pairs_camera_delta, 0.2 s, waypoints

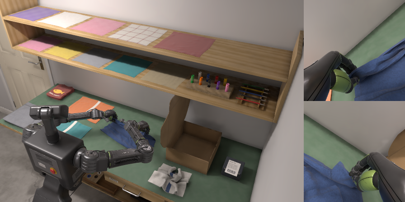R -63 228 1937, 17 68 72, 61 -64 46, 0, tips 12 52 119, 21 56 126, 4 59 127, -13 50 121, -28 52 109. L -301 157 2086, 22 63 74, -60 69 -41, 0, tips 16 -42 122, 21 -57 125, 4 -55 124, -13 -53 122, -28 -55 109. Base. Camera 1384, 0 -82 -58

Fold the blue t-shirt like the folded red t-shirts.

R: position x=-12 y=+10 z=-9 rotation rx=+4.9 ry=+2.1 rz=-3.0 thumb thumb_x=+8 thumb_y=+20 thumb_z=-12 index index_x=-2 index_y=-21 index_z=-9 middle middle_x=+1 middle_y=-13 middle_z=-6 ring ring_x=+0 ring_y=+0 ring_z=+0 little little_x=+0 little_y=+1 little_z=+0 | L: position x=-1 y=+2 z=+3 rotation rx=+2.9 ry=+1.1 rz=-2.1 thumb thumb_x=+0 thumb_y=-6 thumb_z=-2 index index_x=+0 index_y=+6 index_z=-2 middle middle_x=+0 middle_y=+1 middle_z=+0 ring ring_x=+0 ring_y=-1 ring_z=+0 little little_x=+0 little_y=+0 little_z=+0 | base forward=+0 left=+0 turn_left=+0.0
